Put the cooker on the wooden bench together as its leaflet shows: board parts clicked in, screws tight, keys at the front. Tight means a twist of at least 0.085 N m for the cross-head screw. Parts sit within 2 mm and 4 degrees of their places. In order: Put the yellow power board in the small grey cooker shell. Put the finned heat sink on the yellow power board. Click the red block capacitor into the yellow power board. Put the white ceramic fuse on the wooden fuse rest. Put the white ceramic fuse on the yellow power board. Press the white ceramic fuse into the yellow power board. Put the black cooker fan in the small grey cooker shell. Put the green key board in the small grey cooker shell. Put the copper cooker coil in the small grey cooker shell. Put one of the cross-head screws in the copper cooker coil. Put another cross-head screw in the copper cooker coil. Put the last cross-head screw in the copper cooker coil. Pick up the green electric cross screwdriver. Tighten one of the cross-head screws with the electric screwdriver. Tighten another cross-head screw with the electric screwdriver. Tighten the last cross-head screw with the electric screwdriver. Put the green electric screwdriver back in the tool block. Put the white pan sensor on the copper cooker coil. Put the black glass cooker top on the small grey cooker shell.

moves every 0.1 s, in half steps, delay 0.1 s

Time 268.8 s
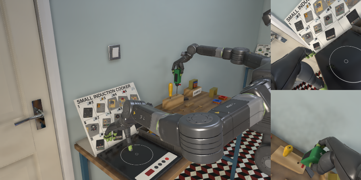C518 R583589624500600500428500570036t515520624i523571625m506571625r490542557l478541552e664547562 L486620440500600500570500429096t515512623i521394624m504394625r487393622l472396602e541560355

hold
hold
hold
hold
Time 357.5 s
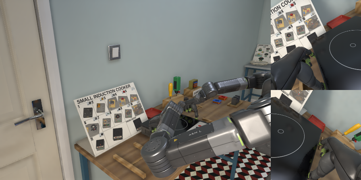C518 R584636534496600498430498571065t510496623i515608623m506544574r490540566l479539560e682576522 L534637485512598516572503431064t515509622i516404626m506457575r490460566l479461560e521596384

R496492496500492503500t508498500 L526496502503498497500
R494490497500496503500t508498500i506504499 L521496509501502499500
R496492496500500503500t507499500i506503499 L516496515501506499500
R491492492i505503499 L510496513501508499500i503506501
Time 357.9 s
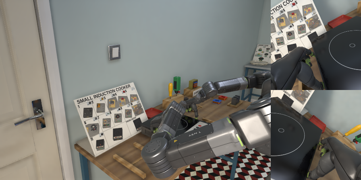C518 R584636535496600498428498569065t513495623i515607623m506544574r490540566l479539560e682575522 L535637485511598517574503433062t512506622i516402626m506457575r490460566l479461560e522597386

R487492488 L509496505i504505501
R486490486500498503500i504503499 L509496503
Rt506498500
Rt507499501i504502500
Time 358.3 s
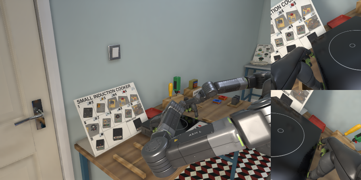C518 R584636535496600498429498570065t512495623i516606623m506544574r490540566l479539560e682576522 L535637486512598516573503432063t513508622i515404626m506457575r490460566l479461560e522597385

R490492487t507498500
Rt507499500i504502500
Ri504501500
hold
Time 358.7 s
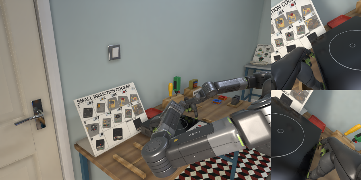C518 R584636535496600499429498570065t512494623i515606624m506544574r490540566l479539560e682576522 L534637486512598516573503432063t513508622i515404626m506457575r490460566l479461560e522597385

Rt507498500
Rt508500501 Li505504501
Rt508498500
Rt508500500
Ri504502499 Li505504502
Rt507499500 Li505505502
R490494487t507500501i504501499 L513498504i505504501
R491496489t507498500i504498501 L513502504
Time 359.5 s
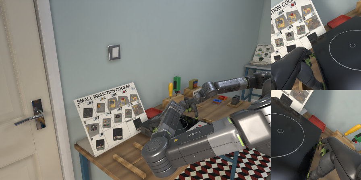C518 R584636535496600499429498570065t512494623i515605623m506544574r490540566l479539560e682576522 L534636486512598517573503432063t513508622i515404626m506457575r490460566l479461560e522597385

R496496493t507500501i504497502e499494501 L507502498i505503501
R503494500i504496502 L501500493i505502501
R509494505t507500500i504494502 L496500487
R513492510t505500500i502494502 L491498483
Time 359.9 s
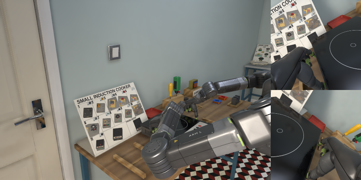C518 R584636536495600498428498570065t515493624i517603625m506544574r490540566l479539560e682575522 L534637485512598517573503432063t516508622i518404626m506457575r490460566l479461560e522597384

R514480511i501495502 L488484483t501501500i502502500
R514464511t499497500i498502500 L487466485t497503501i497494499e486478486
R514450511t497495500i497507498 L487450485i495489497e483470489
R514444514 L487444482t497502500i495490497
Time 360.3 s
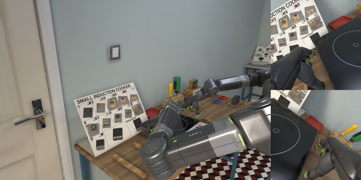C518 R587632538495600498428498569064t518492624i518599626m506544574r490540566l479539560e685573522 L532633482513598517572503431067t517511623i519402626m506457575r490460566l479461560e520595381

R514440514t498497499i498505498 L484442482t499501500
R517440514 L486440483
R516444512t499499500 L487444485
R513452510 L490452487
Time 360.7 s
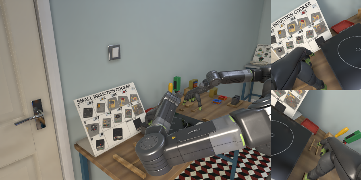C518 R590620542495600498428497569070t515488623i515604624m506544574r490540566l479539560e689568523 L529621478513598517572503431071t515513623i515397625m506457575r490460566l479461560e517589378

R507470504 L494472492
L497488494
hold
R500498500
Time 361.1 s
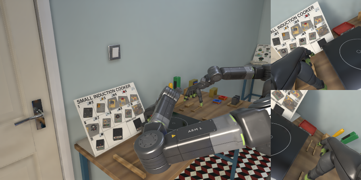C518 R591615543495600498428498569071t515488623i515604624m506544574r490540566l479539560e691565523 L527616477513598517572503431071t515512623i515397624m506457575r490460566l479461560e516586377

L501498499
hold
hold
R500498497 L500498497
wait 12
R518496495 L504498476
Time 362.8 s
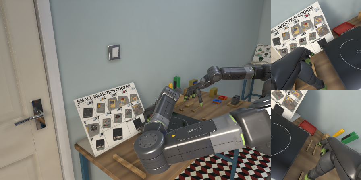C518 R591615543495600498428498569071t515488623i515604624m506544574r490540566l479539560e690565523 L527616477513598517572503431071t515512623i515397624m506457575r490460566l479461560e516586377

R539494494 L509496453
R563492492e561486486 L511494436
R579492490 L514492428e493484435
R588492490 L513492423e494478428
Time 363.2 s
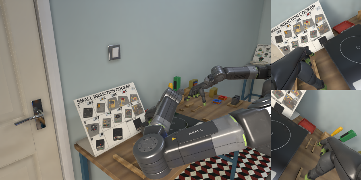C518 R600614542495600499428497569071t515488623i515604624m506544574r490540566l479539560e702563520 L529616468512598517572503431071t515512623i515397624m506457575r490460566l479461560e515585367

R589492488 L513494423
R586494491 L511496425
R580494491 L511494428
R566494492 L511494433
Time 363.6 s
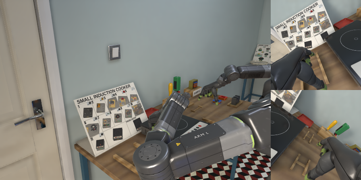C518 R616613541495600499428497569071t515488623i515604624m506544574r490540566l479539560e714562515 L531615454512598517572503431071t515512623i515397624m506457575r490460566l479461560e515582355

R549494495 L509494445
R525496497 L504496467
hold
hold
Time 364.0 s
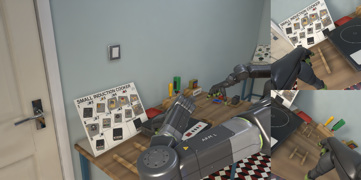C518 R626613539495600498428497569071t515488623i515604624m506544574r490540566l479539560e724560509 L534614443512598517572503431071t515512623i515397624m506457575r490460566l479461560e516577344

R499500501
hold
hold
hold
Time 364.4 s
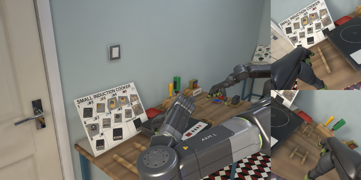C518 R626613540495600498428498569071t515488623i515604624m506544574r490540566l479539560e724560509 L533614443513598517572503431071t515512623i515397624m506457575r490460566l479461560e516577344

R500498500 L497500500
hold
hold
hold
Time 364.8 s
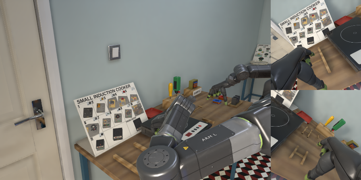C518 R626613540495600498428498569071t515488623i515604624m506544574r490540566l479539560e724560509 L533614443513598517572503431071t515512623i515397624m506457575r490460566l479461560e516577344

hold
hold
hold
hold
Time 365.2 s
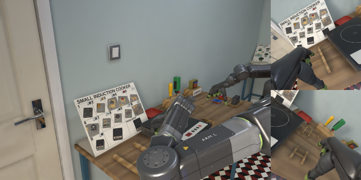C518 R626613540495600498428498569071t515488623i515604624m506544574r490540566l479539560e724560509 L533614443513598517572503431071t515512623i515397624m506457575r490460566l479461560e516577344

hold
hold
hold
hold
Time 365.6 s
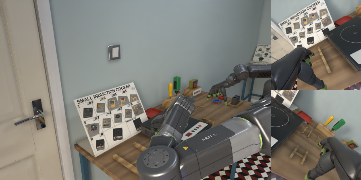C518 R626613540495600498428498569071t515488623i515604624m506544574r490540566l479539560e724560509 L533614443513598517572503431071t515512623i515397624m506457575r490460566l479461560e516577344

done
